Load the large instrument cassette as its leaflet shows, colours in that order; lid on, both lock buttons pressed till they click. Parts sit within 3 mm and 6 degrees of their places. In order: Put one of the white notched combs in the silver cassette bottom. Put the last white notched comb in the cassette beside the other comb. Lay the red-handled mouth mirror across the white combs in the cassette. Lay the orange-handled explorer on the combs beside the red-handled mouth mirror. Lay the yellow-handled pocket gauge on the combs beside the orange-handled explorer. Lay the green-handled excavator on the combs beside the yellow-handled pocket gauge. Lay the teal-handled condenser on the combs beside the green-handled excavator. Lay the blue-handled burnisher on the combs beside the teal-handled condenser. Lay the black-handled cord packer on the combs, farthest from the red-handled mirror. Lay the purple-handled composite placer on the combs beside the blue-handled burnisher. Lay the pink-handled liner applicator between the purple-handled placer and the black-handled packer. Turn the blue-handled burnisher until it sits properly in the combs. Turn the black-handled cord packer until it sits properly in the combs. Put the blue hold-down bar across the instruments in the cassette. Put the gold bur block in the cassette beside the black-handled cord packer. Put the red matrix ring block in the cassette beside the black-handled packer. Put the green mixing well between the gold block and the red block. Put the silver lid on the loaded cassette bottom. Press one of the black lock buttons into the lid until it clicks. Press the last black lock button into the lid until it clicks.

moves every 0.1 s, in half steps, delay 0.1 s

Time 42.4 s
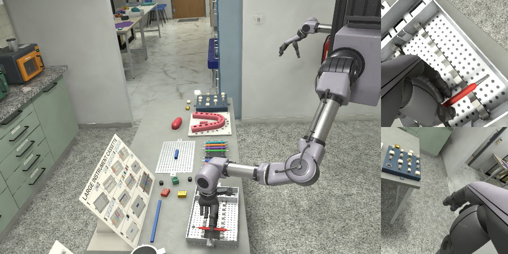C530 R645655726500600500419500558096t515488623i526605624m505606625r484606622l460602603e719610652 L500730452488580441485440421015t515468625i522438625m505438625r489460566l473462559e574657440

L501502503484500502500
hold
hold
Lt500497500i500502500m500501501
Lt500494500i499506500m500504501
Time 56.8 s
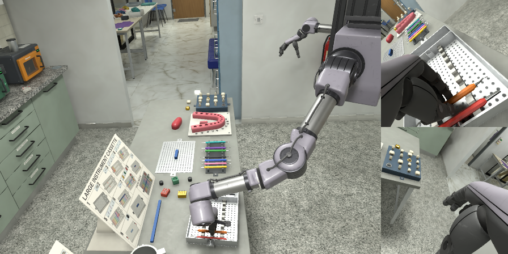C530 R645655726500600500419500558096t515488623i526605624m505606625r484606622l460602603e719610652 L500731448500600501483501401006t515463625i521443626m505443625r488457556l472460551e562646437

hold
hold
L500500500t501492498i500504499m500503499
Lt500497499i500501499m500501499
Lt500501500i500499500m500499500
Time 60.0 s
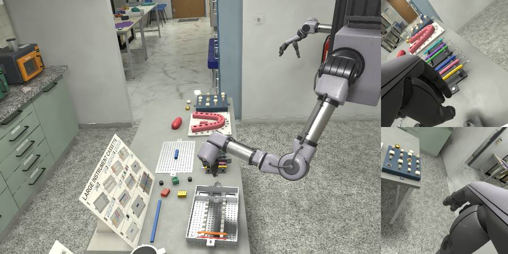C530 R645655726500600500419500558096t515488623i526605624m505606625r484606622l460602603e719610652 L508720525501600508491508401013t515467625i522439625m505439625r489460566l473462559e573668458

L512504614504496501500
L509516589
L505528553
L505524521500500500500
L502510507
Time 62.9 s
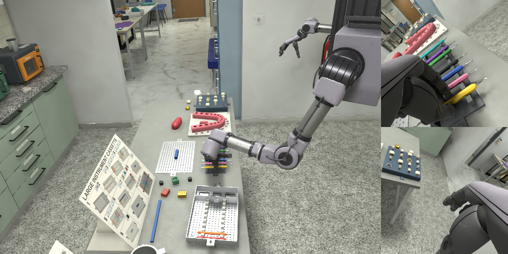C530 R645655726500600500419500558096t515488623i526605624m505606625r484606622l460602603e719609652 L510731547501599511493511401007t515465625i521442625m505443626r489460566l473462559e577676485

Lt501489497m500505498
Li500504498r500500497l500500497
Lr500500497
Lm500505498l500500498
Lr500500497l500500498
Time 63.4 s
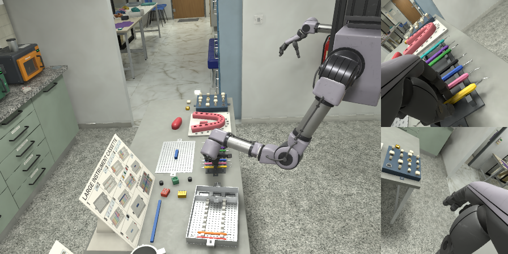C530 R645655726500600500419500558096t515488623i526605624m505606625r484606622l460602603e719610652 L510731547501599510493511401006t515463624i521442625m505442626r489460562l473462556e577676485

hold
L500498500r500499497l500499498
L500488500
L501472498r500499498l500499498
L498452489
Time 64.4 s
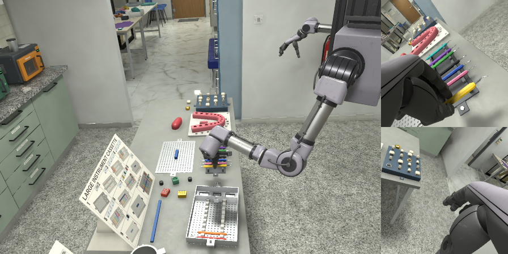C530 R645655726500600500419500558096t515488623i526605624m505606625r484606622l460602603e719609652 L508720531500600509492509401006t515463624i521442625m505443625r488458557l472460551e576673470

L486500379496504500500
L487502377496504500500
L487502377
L487500377496504499500
L488500375
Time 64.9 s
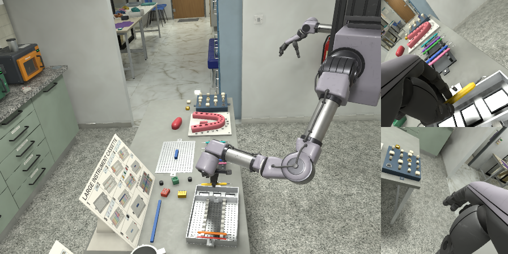C530 R645655726500600500419500558096t515488623i526605624m505606625r484606622l460602603e719609652 L505720499500600506489506401006t515463624i521442625m505443625r488458557l472460551e572658443

L487500377496504500500
L488500375496504500500
L486500379496502500500
L489502382496502500500
L490508393496504500500
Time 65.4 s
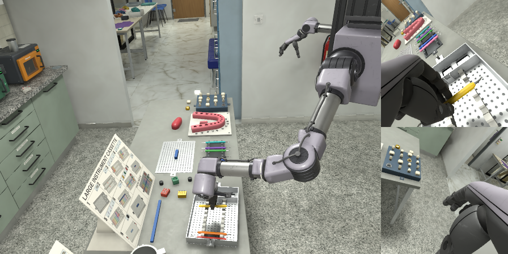C530 R645655726500600500419500558096t515488623i526605624m505606625r484606622l460602603e719609652 L502720467500600502487502401006t515463624i521442625m505443625r488458557l472460551e568641428

L492524426
L495536464
L500530489
L501512498498500499500
hold
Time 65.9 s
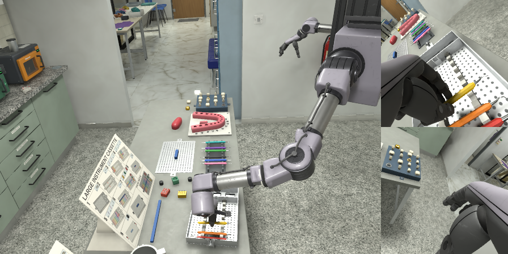C530 R645655727500600500419500558096t515488623i526605624m505606625r484606622l460602603e719610652 L500725454500600501485501401006t515463624i521442625m505443625r488458557l472460551e565642431

hold
L500500500
hold
L500504500500502500500
L500514500499508502500
L500520500499510502500
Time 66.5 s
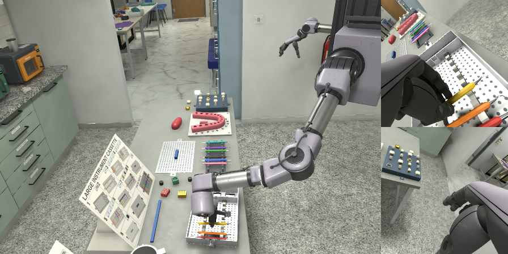C530 R645655726500600500419500558096t515488623i526605624m505606625r484606622l460602603e719609652 L500726453500600500484500401006t515463624i521442625m505443625r488458557l472460551e565643432

L500518500500506500500
L500516500500504500500
L500516500
L500512500
hold
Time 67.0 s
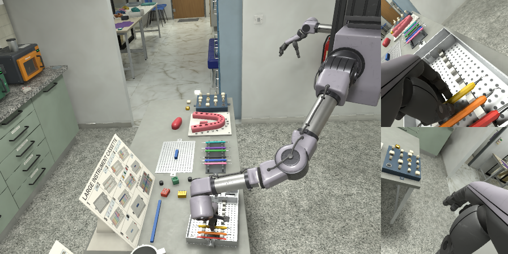C530 R645655726500600500419500558096t515488623i526605624m505606625r484606622l460602603e719610652 L500731453500600500479500402006t515463624i521442625m505443625r488458557l472460551e564647437

hold
hold
Lt500496499i500502500m500503499
Lt501500500i500501500m500501500
Lt500501500i500499500m500499500
hold
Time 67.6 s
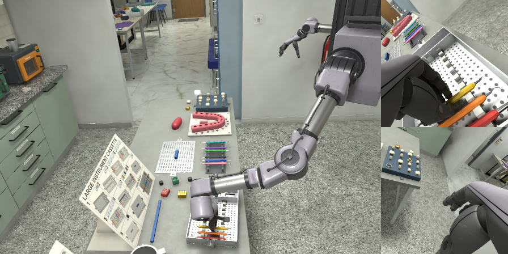C530 R645655726500600500419500558096t515488623i526605624m505606625r484606622l460602603e719609652 L500731453499600500479500402007t515464625i521442625m505443626r488458557l472460551e563647437

L500500500t500501500i500499500m500498500
Li500498500
Lt500502500m500498500
hold
Lt499502500i500501500
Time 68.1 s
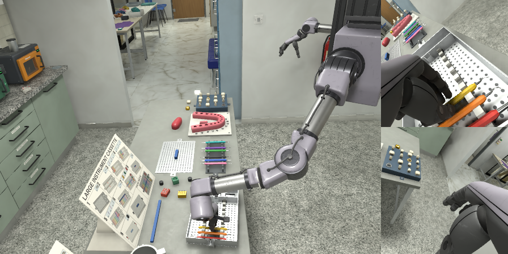C530 R645655726500600500419500558096t515488623i526605624m505606625r484606622l460602603e719609652 L500731453499600500479500402010t515465625i522439625m505440626r488458557l472460551e563647437

Lt499502500
L500500500t499503500
hold
L500492500
L500480500
L500462504t500501500r500501502l500501502
L501442515t501500500i500499500r500501505l500501504
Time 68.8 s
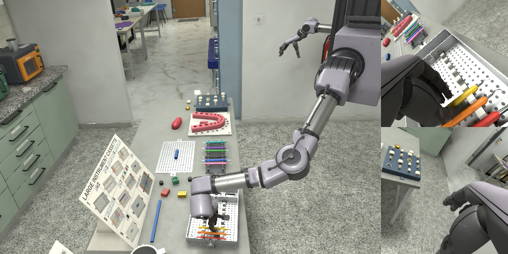C530 R645655726500600500419500558096t515488623i526605624m505606625r484606622l460602603e719609652 L500728454499600500479500402013t514468624i522440625m505439626r488458557l472460551e564646436

L504446546501498498500t501499500r500501505l501502505
L509468589503496499500r500501506l500501505
L515492623504496500500t500499500r500501505l500501504
L514498632504496500500
L511498633504496500500
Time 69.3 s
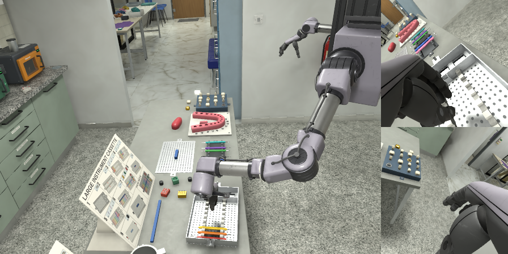C530 R645655726500600500419500558096t515488623i526605624m505606625r484606622l460602603e719610652 L502720473500600501481501402013t515467624i522439625m505439626r489460565l473462558e567642430

L511500628504496500500l500500501
L513502629504496500500
L513500629504496500500
L511500628504496500500
L510500630502496501500
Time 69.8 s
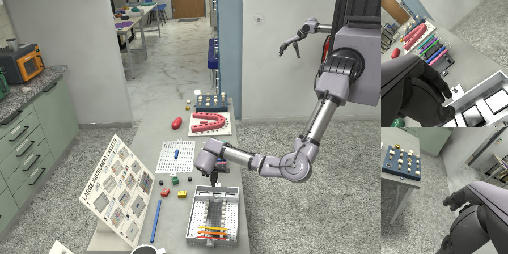C530 R645655726500600500419500558096t515488623i526605624m505606625r484606622l460602603e719610652 L506720507501600504485505401013t515467624i522439625m505439626r489460566l473462559e571660446

L511500633502496501500
L514500632504494500500
L513500627
L511500626502496501500
L511498633504496501500
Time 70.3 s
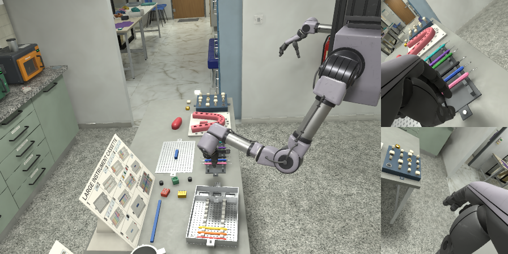C530 R645655726500600500419500558096t515488623i526605624m505606625r484606622l460602603e719610652 L509720542501600507489507401013t515467624i522439625m505439626r489460566l473462559e574673476

L512500631504496500500
L513500629502496501500
L512500625502496501500
L510508602502496501500
L506524569
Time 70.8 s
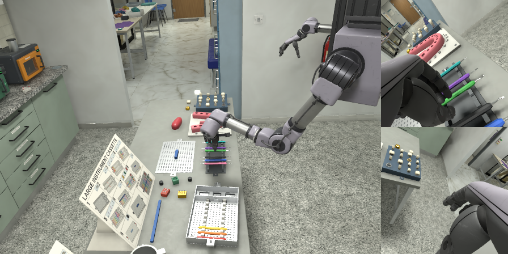C530 R645655726500600500419500558096t515488623i526605624m505606625r484606622l460602603e719610652 L512720575501600510493510401013t515467624i522439625m505439626r489460566l473462559e577673507

L504528534
L502516511
hold
L500500500502500501500
hold
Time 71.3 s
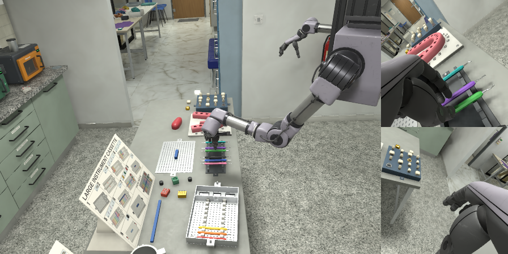C530 R645655726500600500419500558096t515488623i526605624m505606625r484606622l460602603e719609652 L512724582501600510493510401013t515467624i522439625m505439626r489460566l473462559e577671515

hold
L500518500
L502534501500498500500
L502536501
L499526502
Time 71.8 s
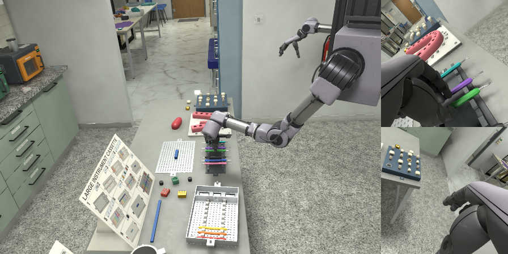C530 R645655726500600500419500558096t515488623i526605624m505606625r484606622l460602603e719610652 L513728582501599510494510401013t515467624i522439625m505439626r489460566l473462559e577671515

L500514500
L500504500
Lm500499500
Lt500499500i500501500m500501500
Lt500495500i500504500m500505500
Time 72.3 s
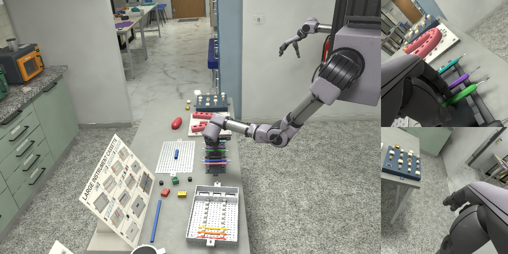C530 R645655726500600500419500558096t515488623i526605624m505606625r484606622l460602603e719609652 L512731582501599511494511401012t515467624i522439625m505441625r489460566l473462559e577670516

Li500504500m500504500
Lt500495500i500505500m500502500
Lt500501500i500505500m500499500
Lt500496499i500501500m500502499
Lt501491497i500503498m500505498r500500498l500500498
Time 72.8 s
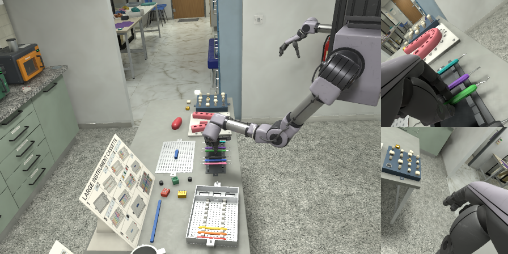C530 R645655726500600500419500558096t515488623i526605624m505606625r484606622l460602603e719610652 L513731583501599510494511401008t515466625i521444626m505442626r489460566l473462559e577670516

Lt501488496r500500497
Lt501489497i500504498m500505498l500500497
Lr500500497
Lr500500497l500500498
Ll500500498
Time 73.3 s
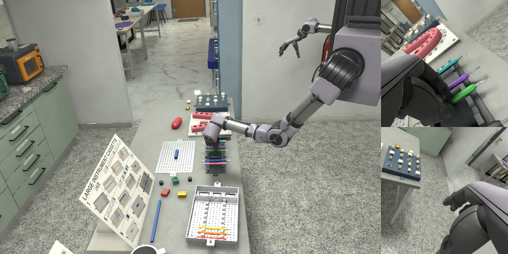C530 R645655726500600500419500558096t515488623i526605624m505606625r484606622l460602603e719610652 L513731582501599510494510401006t515464625i521443625m505443625r489460562l473462556e577670516

Lr500500497l500500498
hold
Lr500499497l500499498
hold
L501502503
Lr500499499l500499498
hold
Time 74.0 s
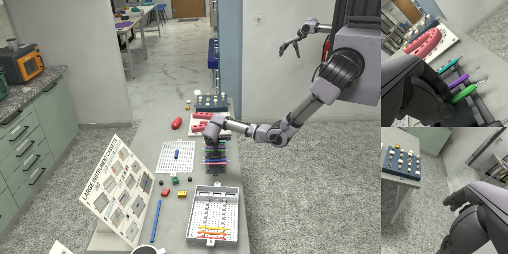C530 R645655726500600500419500558096t515488623i526605624m505606625r484606622l460602603e719609652 L513731583501599510494510401006t515464625i521443625m505443625r488459557l473462553e577670516

hold
L499486502r500499499l500499499
L500470500
L498450489
L498442467
L493456429498502499500
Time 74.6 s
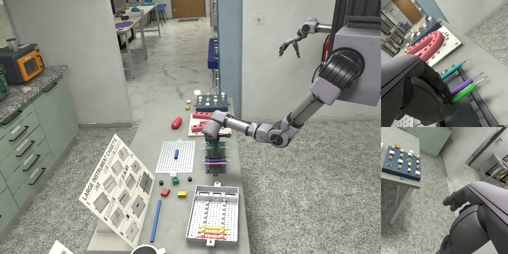C530 R645655726500600500419500558096t515488623i526605624m505606625r484606622l460602603e719610652 L513725582501599511494511401006t515464625i521443625m505443625r488457556l472460551e578671515

L490482393
L488500375496504500500
L488502369
L489500374496502499500
L489500372496502499500
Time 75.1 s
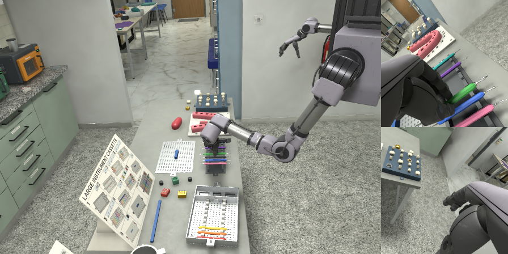C530 R645655726500600500419500558096t515488623i526605624m505606625r484606622l460602603e719609652 L510720556500600508492508401006t515464625i521443625m505443625r488457556l472460551e577675493

L488500375496504499500
L488500375
L487502373498502499500
L488500375497502501500
L489500374496504500500
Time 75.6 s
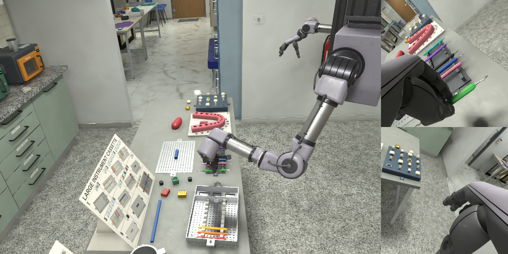C530 R645655726500600500419500558096t515488623i526605624m505606625r484606622l460602603e719609652 L507720523500600506490506401006t515464625i521443625m505443625r488457556l472460551e574669461

L490500376
L488502375498502499500
L487500371496502499500
L488500375496502499500
L489500378496502500500
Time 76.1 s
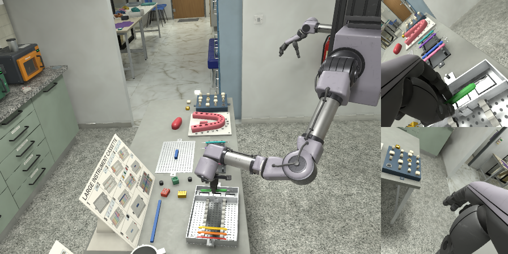C530 R645655726500600500419500558096t515488623i526605624m505606625r484606622l460602603e719609652 L504720490500600503488503401006t515464625i521443625m505443625r488457556l472460551e570651436

L491502379497504501500
L491508389498504499500
L493524422498502499500
L496536460
L499530487
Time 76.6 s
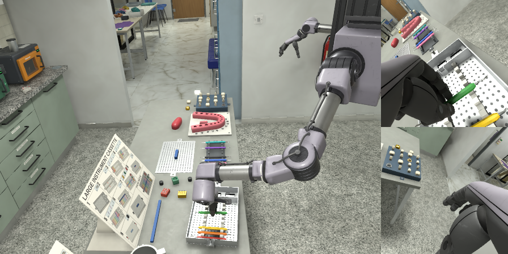C530 R644655726500600500419500558096t515488623i526605624m505606625r484606622l460602603e719609652 L502722461500600501485501401006t515464625i521443625m505443625r488457556l472460551e567640428

L499512497498500499500
L500502500
hold
L502502501
L500512500499506502500
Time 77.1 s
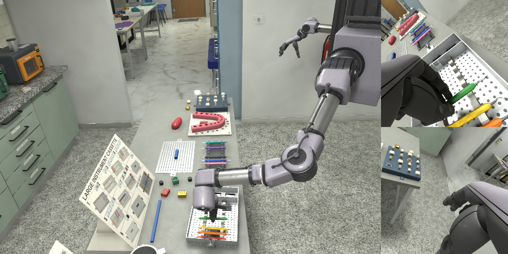C530 R645655726500600500419500558096t515488623i526605624m505606625r484606622l460602603e719609652 L502726460500600500485500401006t515464625i521443625m505443625r488457556l472460551e567643431

L500524500499510502500
L502528501500508500500
L500522500
L500512500
hold
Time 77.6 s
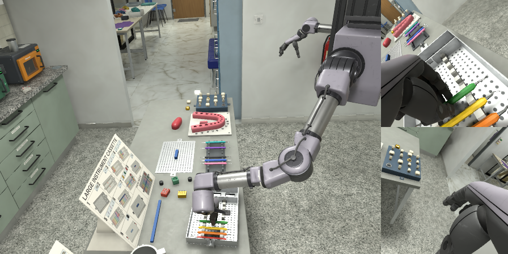C530 R645655726500600500419500558096t515488623i526605624m505606625r484606622l460602603e719610652 L502731459500600500480500402006t515464625i521443625m505443625r488457556l472460551e566648435

hold
hold
Lt501495498i500502499m500502499
Lt501500500i500500501m500501500
Lt500501500i500499500m500499500
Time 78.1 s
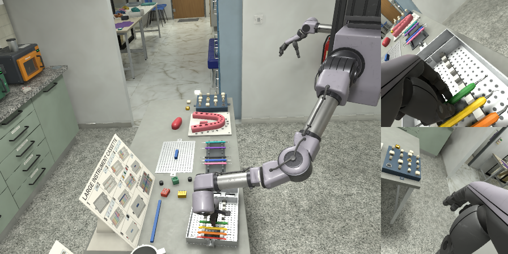C530 R645655726500600500419500558096t515488623i526605624m505606625r484606622l460602603e719610652 L502731460500600500480500402006t515464625i521443625m505443625r488457556l472460551e566648436

hold
Lt499501500i500499500m500499500
Li500498500m500498500
Lt500502500i500498500m500497500
Lr500501502l500501501
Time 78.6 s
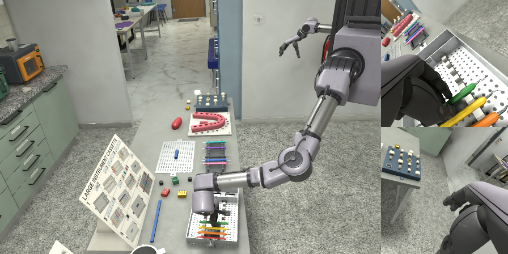C530 R645655726500600500419500558096t515488623i526605624m505606625r484606622l460602603e719609652 L502731460500600500480500402010t515466625i522441626m505442626r488457556l472460551e566648436

Lr500502505l500501504
Ll500501504
Lt500501500l500501503
hold
L500494500
